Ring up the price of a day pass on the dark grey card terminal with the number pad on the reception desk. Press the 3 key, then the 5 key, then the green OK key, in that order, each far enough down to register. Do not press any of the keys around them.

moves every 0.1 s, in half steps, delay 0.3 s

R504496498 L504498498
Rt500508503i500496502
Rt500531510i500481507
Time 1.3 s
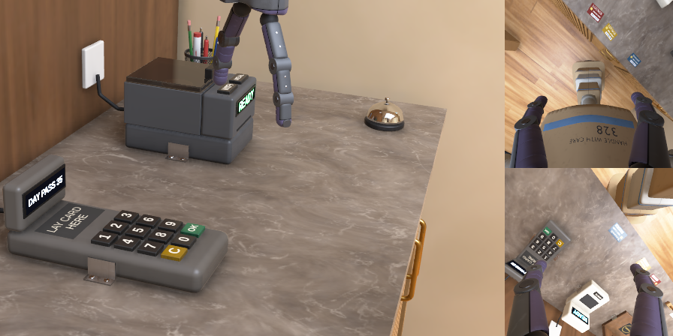C523 R504569470500600500548500412126t500426646i500574647e548486502 L567527378500600500452500588126t500575646i500426647e626470358

R504498500t500564508i500458510
Rt500587493i500447507
Rt500583476i500451502
Rt500552476i500470499
Ri500492500
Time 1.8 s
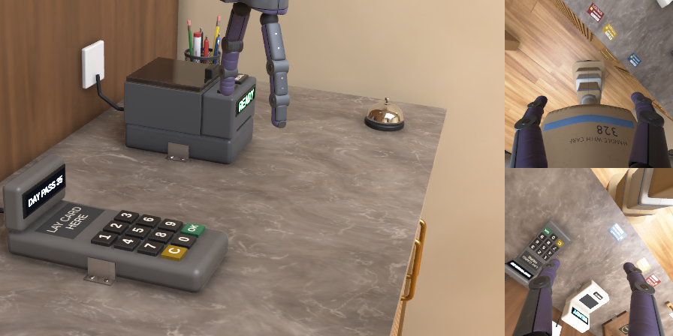C523 R504569470500600500548500412061t500471657i500549655e548486502 L566527378500600500452500588126t500575646i500426647e626470358

Rt500512491i500489499
Rt500507493i500477490
Rt500491500i500475473
Rt500481501i500479456
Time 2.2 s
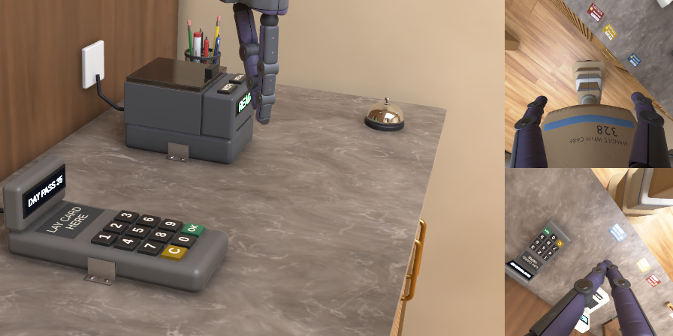C523 R504569470500600500548500412000t500522644i500532658e548486502 L566527378500600500452500588126t500575646i500426647e626470358

Rt500481501i500486458
Rt500482504i500484465
Rt500493501i500500488
Ri500502497
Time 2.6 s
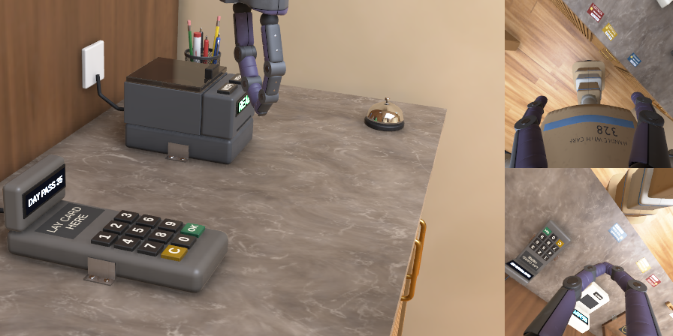C523 R504569470500600500548500412000t500510643i500521636e548486502 L566527378500600500452500588126t500575646i500426647e626470358

Rt500499501i500501498
R502504508500502504500
R497514524502504508500
R490532548503508516500t500501500
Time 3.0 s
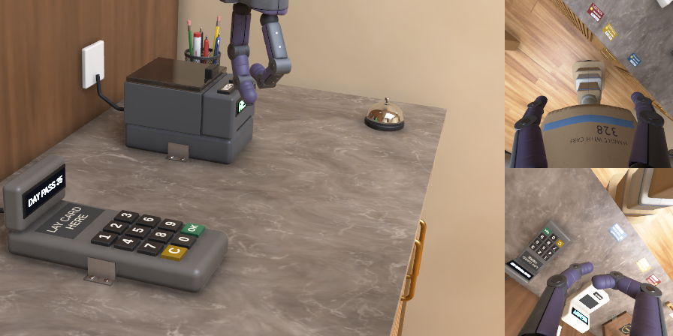C523 R504569470500600500548500412000t500499645i500512611e548486502 L566527378500600500452500588126t500575646i500426647e626470358

R483550571505512524500
R478560583507514528500t500501501i500499499
R478562587507514530500
R478562585507514530500
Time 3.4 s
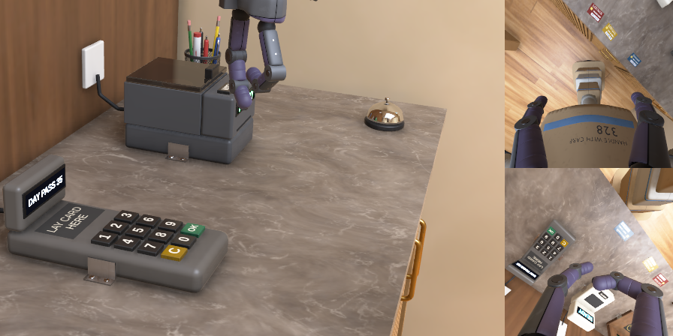C523 R502575478492600501544505410000t500499646i500512609e550492511 L566527378500600500452500588126t500575646i500426647e626470358

R478562585507514530500
R480562583509514530500e532560548
R478564585509514530500e533532532
R483552571507512526500
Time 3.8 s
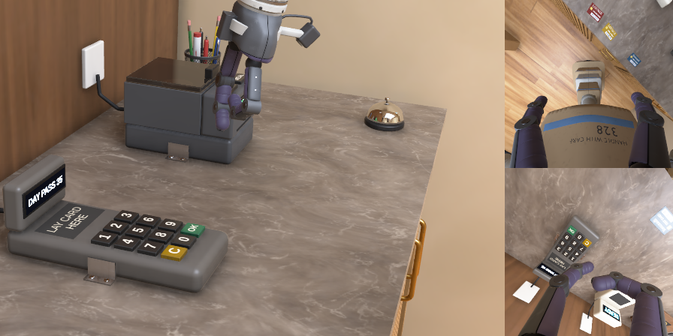C523 R496589496472596506532516407000t500500646i500511609e556508526 L566527378500600500452500588126t500575646i500426647e626470358

R489536554505510520500
R494518532503506512500
hold
hold
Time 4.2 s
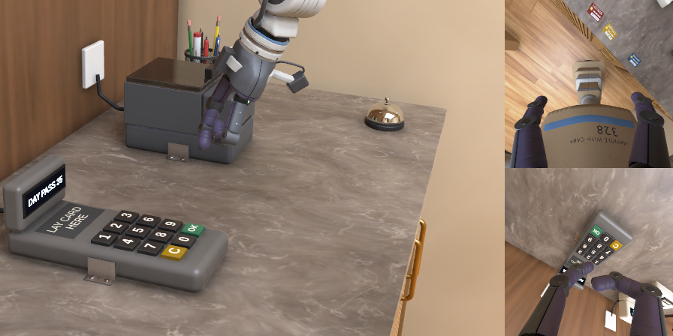C523 R490602513456589514520525405000t500500647i500511608e561512530 L567527378500600500452500588126t500575646i500426647e626470358

R504496500
hold
hold
hold
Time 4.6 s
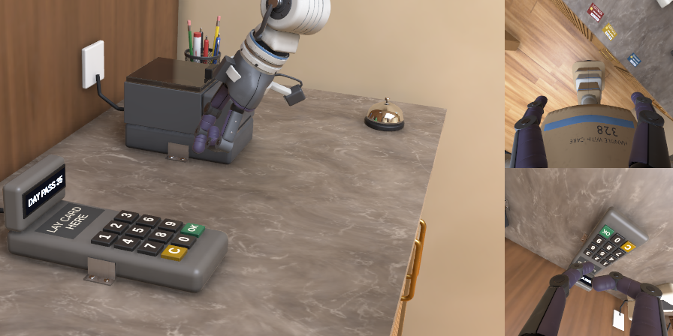C523 R489603516453587515517526405000t500500647i500511608e561512530 L566527378500600500452500588126t500575646i500426647e626470358

hold
R506492498
R506492496
hold
hold
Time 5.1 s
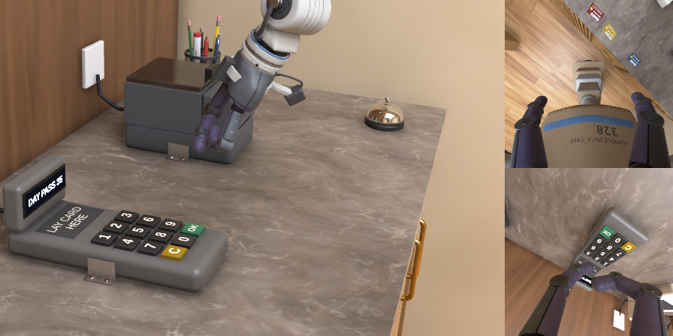C523 R490603516453587515517526405000t500500647i500511608e562512530 L566527378500600500452500588126t500575646i500426647e626470358

hold
R486504501
R466514504
R448524507
R436532507
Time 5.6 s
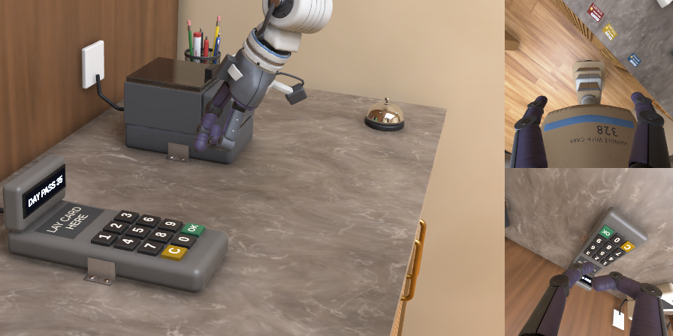C523 R489603516453587515517526405000t500500647i500511608e561513530 L567527378500600500452500588126t500575646i500426647e626470358

R436540507
R440546507
R448552507
R458560504
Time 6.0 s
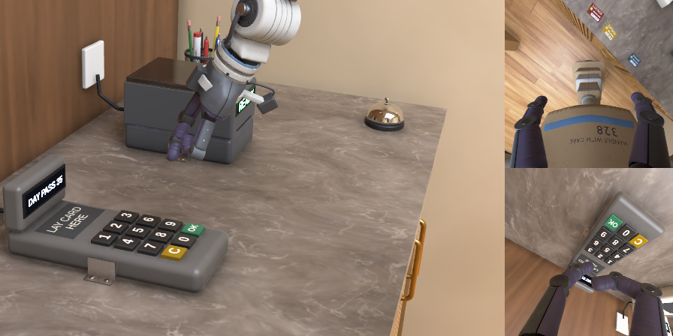C523 R477610517453587515517526405000t500500647i500511608e553529529 L566527378500600500452500588126t500575646i500426647e626470358

R474556501
R488544499
R498532500
R502524500
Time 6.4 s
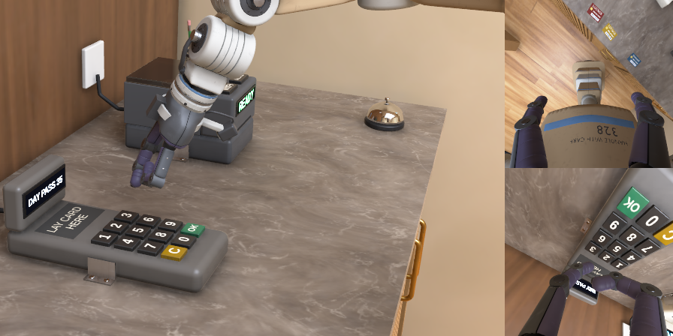C523 R466622519454587515517525405000t500500646i500511608e549547525 L566527378500600500452500588126t500575646i500426647e626469358

R504518500
R504514498
R504508498
hold
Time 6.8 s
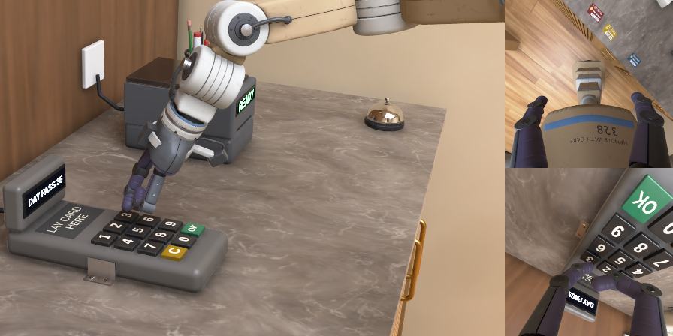C523 R465630519453587515517526405000t500500646i500511608e548551523 L567527378500600500452500588126t500575646i500426647e626469358

hold
R504488496
R506472492
R513466477
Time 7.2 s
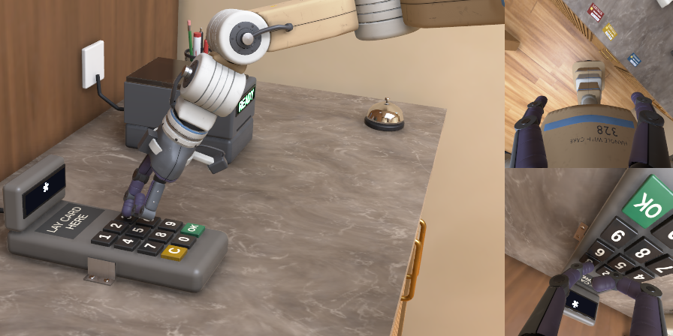C523 R465631519452586516517526405000t500500646i500511608e548552523 L567527378500600500452500588126t500575646i500426647e626470358

R524470459
R528486451
R526504455
R517516473
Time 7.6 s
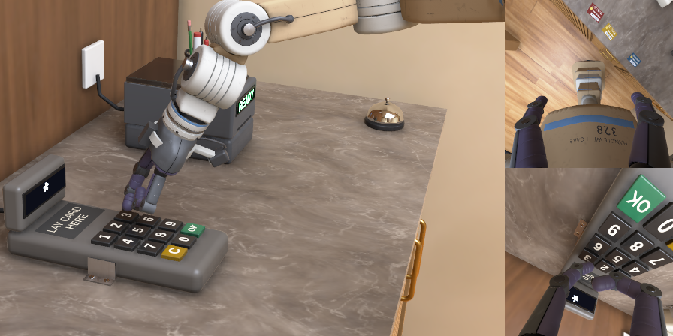C523 R466627516453587516517526405000t500500647i500511608e549549524 L566527378500600500452500588126t500575646i500426647e626470358

R509520488
R506520496
R504512498
R506490500
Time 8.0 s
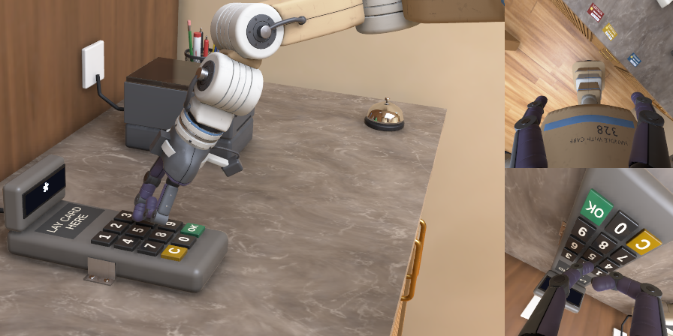C523 R470628508453587516517526405000t500500646i500511608e549551524 L566527378500600500452500588126t500575646i500426647e626470358

R514472501
R542468508
R569474513
R583488516
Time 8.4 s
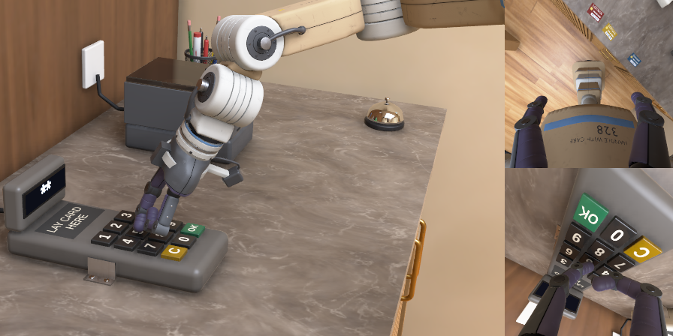C523 R471629508453587516517526405000t500500646i500511608e549550524 L567527378500600500452500588126t500575646i500426647e626470358

R579504514500500500500
R552516506
R524520503
R508518500
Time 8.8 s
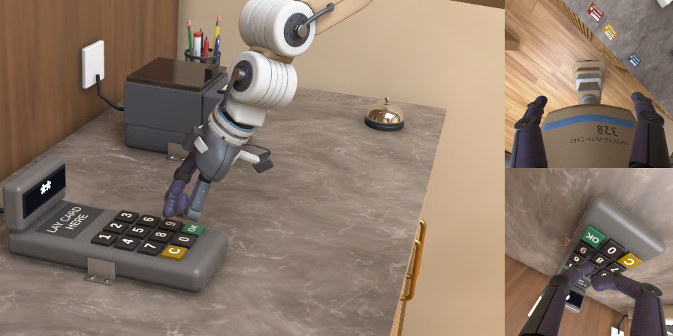C523 R485626511452586516517527405000t500500646i500511608e553531529 L567527378500600500452500588126t500575646i500426647e626470358

R504516500
hold
hold
hold
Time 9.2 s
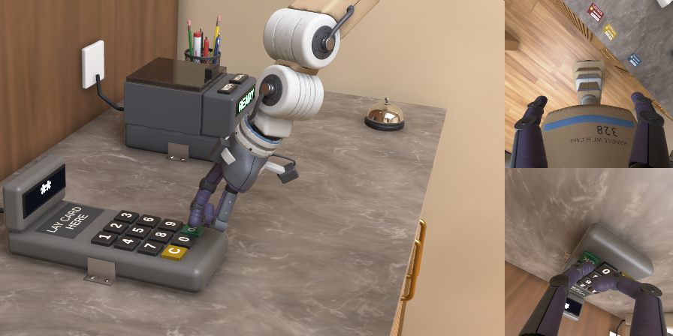C523 R489631511452586516517527405000t500500646i500511608e553532529 L566528378500600500452500588126t500575646i500426647e626470358

hold
R504482498
R506456498
R514426495
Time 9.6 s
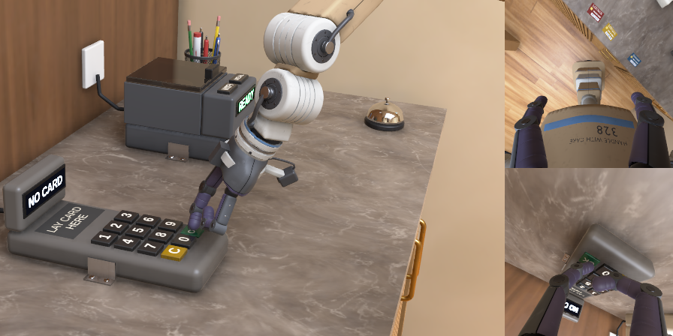C523 R489631512452586516517527405000t500500646i500511608e553532529 L567527378500600500452500588126t500575646i500426647e626470358

R529408489
R545406486e522412491
R551412482
R547432486
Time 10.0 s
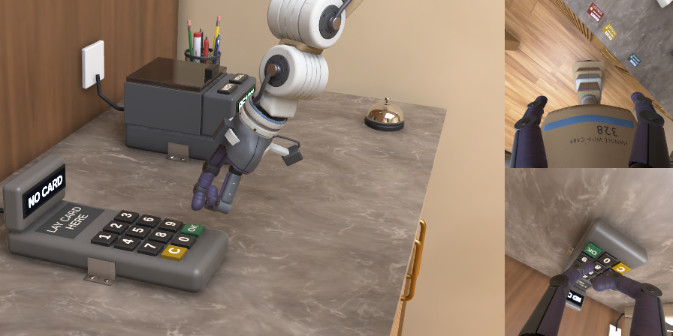C523 R493615510452586516517527405000t500500647i500511608e554518528 L566527378500600500452500588126t500575646i500426647e626470358

R539452488
R522476493
hold
hold
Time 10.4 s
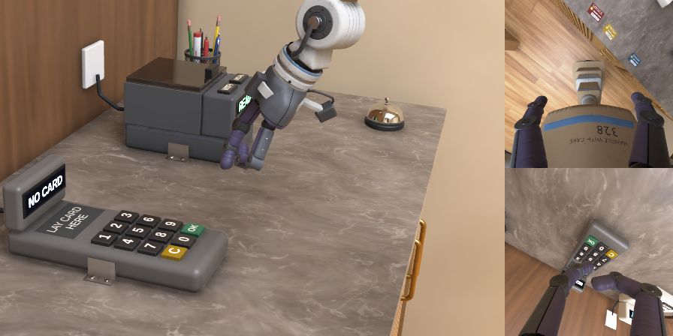C523 R501604508452586516517527405000t500500647i500511608e560503526 L567527378500600500452500588126t500575646i500426647e626470358

R504496498
hold
L506498498
Rt500490503i500503511
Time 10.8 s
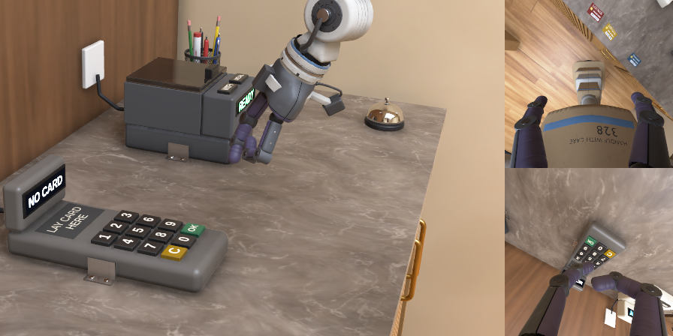C523 R502603507452587516517527405000t500500647i500511608e561502526 L566528378500600500452500588126t500575646i500426647e626470358

Rt500465507i500520531
Rt500448505i500546537
Rt500442498i500556526
Rt500457492i500540509
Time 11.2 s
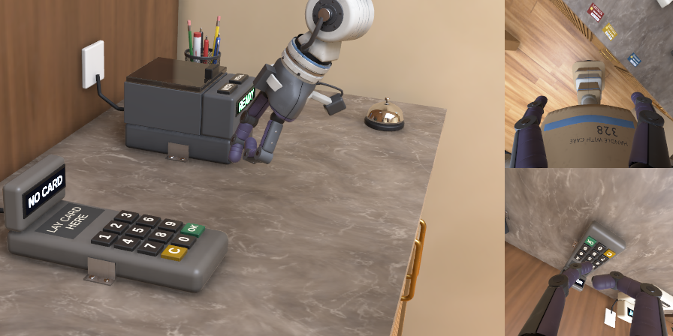C523 R502603507452587516517527405011t500488650i500516622e561502526 L567527378500600500452500588126t500575646i500426647e626469358

Rt500476493i500523499
hold
hold
hold
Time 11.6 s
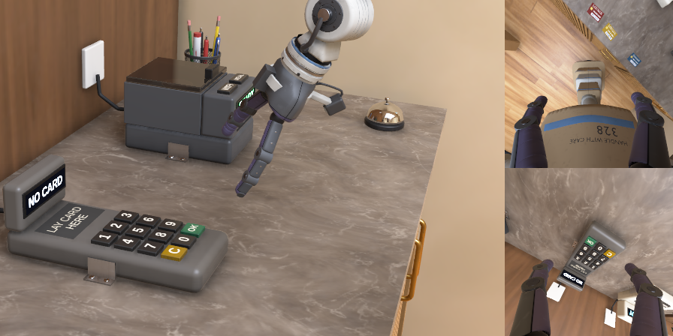C523 R502603507452587516517527405125t500428647i500569648e561502526 L567527378500600500452500588126t500575646i500426647e626469358

hold
hold
hold
hold
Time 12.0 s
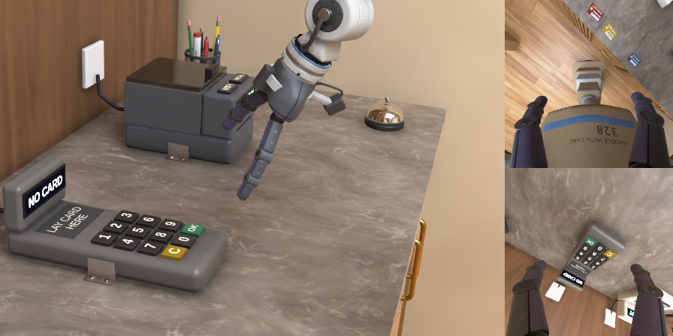C523 R502603507452587516517527405126t500425646i500574647e561502526 L567527378500600500452500588126t500575646i500426647e626469358

hold
hold
hold
hold
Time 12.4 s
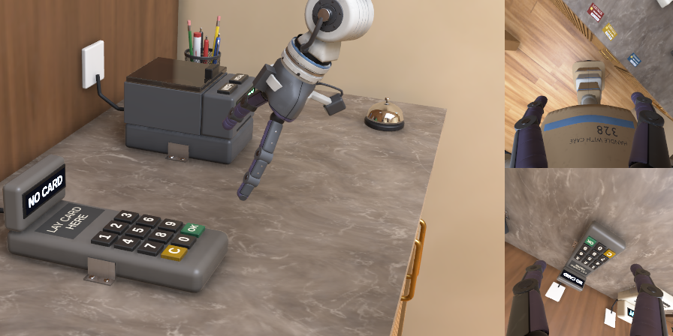C523 R502603507452587516517527405126t500425646i500574647e561502526 L567527378500600500452500588126t500575646i500426647e626469358

done
